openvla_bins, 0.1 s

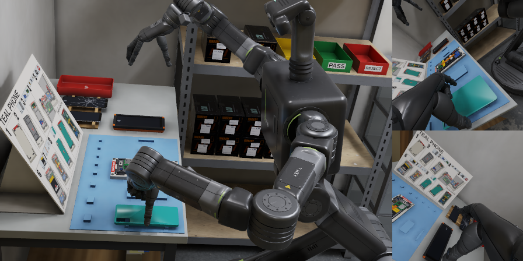R -143 -212 1655, -10 87 48, -99 -3 -15, 96, tips 15 -12 123, 21 106 124, 4 106 125, -13 107 122, -28 104 102. L -124 198 1373, -11 87 49, 7 49 -87, 60, tips 15 4 125, 15 -98 125, 6 -43 74, -10 -40 66, -21 -39 59. Base. Camera 886, 11 -87 -48

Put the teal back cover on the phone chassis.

128 128 128 128 128 128 255 128 128 128 128 128 128 128 128 128 128 128 128 128 128 128 128 131 130 128 128 128 160 128 128 128 128 128 128 128 128 128 128 128 128 128 128 128 128 128 128
